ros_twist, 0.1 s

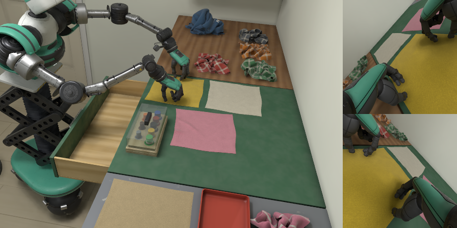R 710 -71 856, 1 1 -100, 94 34 1, 26, tips 14 18 125, 24 56 126, 7 61 126, -10 40 66, -21 40 59. L 712 131 856, 1 0 -100, -94 35 -1, 22, tips 15 -22 125, 24 -60 125, 6 -60 125, -10 -40 66, -21 -39 60. Base. Camera 877 -1214 1643, -11 79 -60, 98 18 5

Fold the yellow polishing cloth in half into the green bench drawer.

right_twist: {linear: {x: 0.000, y: 0.000, z: 0.000}, angular: {x: 0.00, y: 0.00, z: 0.00}}
right_gripper: {position: 0.008}
right_thumb: {thumb_x: 0.000, thumb_y: 0.000, thumb_z: 0.000}
right_index: {index_x: 0.000, index_y: -0.028, index_z: 0.001}
right_middle: {middle_x: 0.000, middle_y: -0.019, middle_z: 0.000}
right_ring: {ring_x: 0.000, ring_y: 0.000, ring_z: 0.000}
right_little: {little_x: 0.000, little_y: 0.000, little_z: 0.000}
left_twist: {linear: {x: 0.000, y: 0.000, z: 0.000}, angular: {x: 0.00, y: 0.00, z: 0.00}}
left_gripper: {position: 0.016}
left_thumb: {thumb_x: 0.000, thumb_y: 0.000, thumb_z: 0.000}
left_index: {index_x: 0.000, index_y: 0.016, index_z: 0.000}
left_middle: {middle_x: 0.000, middle_y: 0.016, middle_z: 0.000}
left_ring: {ring_x: 0.000, ring_y: 0.000, ring_z: 0.000}
left_little: {little_x: 0.000, little_y: 0.000, little_z: 0.000}
cmd_vel: {linear: {x: 0.000, y: 0.000}, angular: {z: 0.00}}
